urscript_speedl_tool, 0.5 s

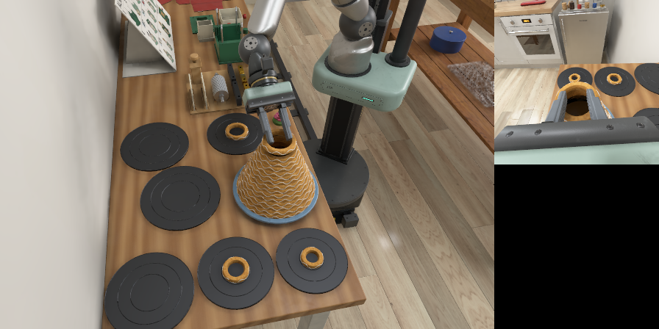R 71 602 621, 25 50 -83, -96 0 -29, 33. Camera 1621, 0 75 67, 100 0 0

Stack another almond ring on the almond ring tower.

speedl(in_tool([-0.019, 0.000, 0.011, 0.00, 0.00, 0.00]), a=5)
rq_move(172)
